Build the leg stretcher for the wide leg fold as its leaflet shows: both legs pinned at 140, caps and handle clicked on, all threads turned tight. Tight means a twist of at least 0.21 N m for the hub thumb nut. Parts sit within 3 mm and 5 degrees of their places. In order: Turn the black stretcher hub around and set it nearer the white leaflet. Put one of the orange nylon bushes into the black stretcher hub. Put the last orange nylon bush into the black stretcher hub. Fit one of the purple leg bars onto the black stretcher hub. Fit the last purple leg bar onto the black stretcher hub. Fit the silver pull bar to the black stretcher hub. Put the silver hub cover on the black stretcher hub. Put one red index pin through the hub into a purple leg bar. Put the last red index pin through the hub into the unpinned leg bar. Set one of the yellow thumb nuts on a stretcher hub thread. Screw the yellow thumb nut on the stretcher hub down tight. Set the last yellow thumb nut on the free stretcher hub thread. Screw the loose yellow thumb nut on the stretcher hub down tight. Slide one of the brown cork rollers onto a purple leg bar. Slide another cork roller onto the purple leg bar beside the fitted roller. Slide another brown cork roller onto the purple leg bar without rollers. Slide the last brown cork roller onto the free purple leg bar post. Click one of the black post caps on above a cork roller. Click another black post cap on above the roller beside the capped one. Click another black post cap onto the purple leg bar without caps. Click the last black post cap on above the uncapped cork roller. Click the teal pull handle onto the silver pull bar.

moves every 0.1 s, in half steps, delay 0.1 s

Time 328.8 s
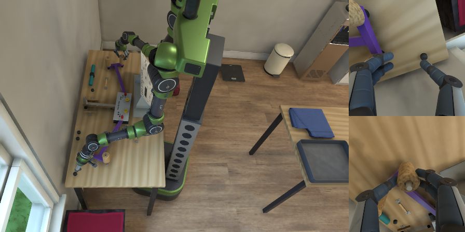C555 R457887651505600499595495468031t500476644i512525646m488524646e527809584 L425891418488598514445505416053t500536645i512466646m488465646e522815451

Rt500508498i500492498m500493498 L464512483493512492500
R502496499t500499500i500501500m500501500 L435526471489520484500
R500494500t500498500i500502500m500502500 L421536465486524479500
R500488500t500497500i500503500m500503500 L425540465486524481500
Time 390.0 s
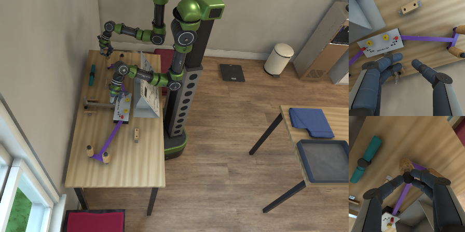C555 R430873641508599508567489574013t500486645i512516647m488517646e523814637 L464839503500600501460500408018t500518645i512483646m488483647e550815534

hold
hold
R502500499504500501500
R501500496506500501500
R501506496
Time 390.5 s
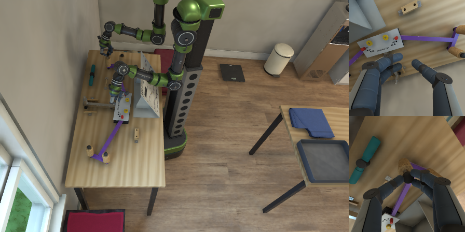C555 R431874641508599509567488573013t500486645i512516647m488517646e524814637 L464839503500600501460500408018t500518645i512483646m488483647e550815534

R500512498
R502516499
R502516500
R502514500
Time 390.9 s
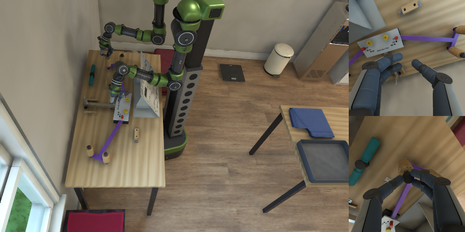C555 R431875641507599511567487573013t500486645i512516647m488517646e524814637 L464839503500600501460500408018t500518645i512483646m488483647e550815534

R502512500
R502512500
R502510500
R502508499
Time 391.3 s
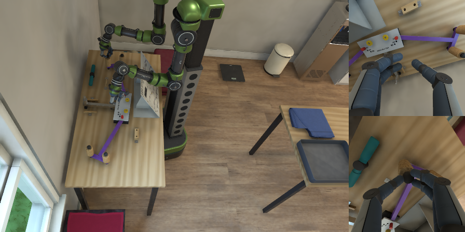C555 R431878641507599511567487573013t500486645i512516647m488517646e524814637 L464839503500600501460500408018t500518645i512483646m488483647e550815534

hold
hold
Rt500511496i500487495
hold
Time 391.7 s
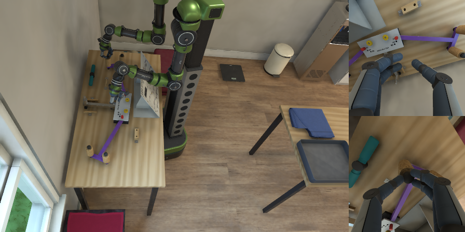C555 R431879641507599511567487573013t500486645i512516647m488517646e524814637 L464839503500600501460500408018t500518645i512483646m488483647e550815534

hold
R502498500t500506498i500493498m500495498
R502496500t500501500i500501500m500500501
R503492503495500503500t500499500i500502500m500502500
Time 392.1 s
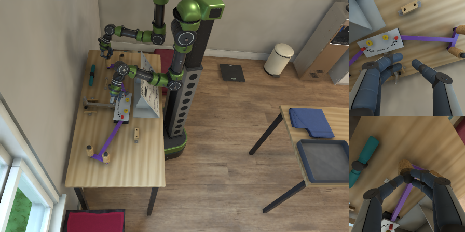C555 R431879641507599511567487573014t500485645i512515647m488517646e524814637 L464839503500600501460500408018t500518645i512483646m488483647e550815534

R503486503490500508500t500498500i500503500m500503500
R505480505485500511500t500498499
R505476505482500514500
R505480503485500511500t500498500i500501500m500499500
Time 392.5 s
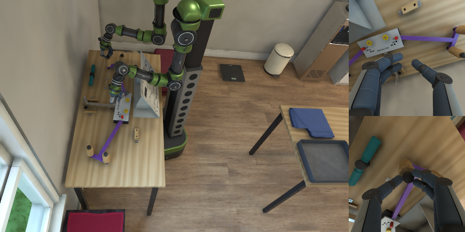C555 R431877641505600507567492574019t500483645i512519647m488519646e525814637 L464839503500600501460500408018t500518645i512483646m488483647e550815534

Rt500497501m500499500
R502494500
Ri500500499
hold
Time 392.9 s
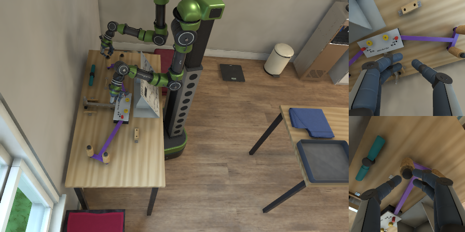C555 R431875641500600500567500574022t500480645i512519647m488519646e527814636 L464839503500600501460500408018t500518645i512483646m488483647e550815534

hold
Rt500505500i500495500m500496500
R502500500i500496500
R502502500t500505500i500496500m500496500
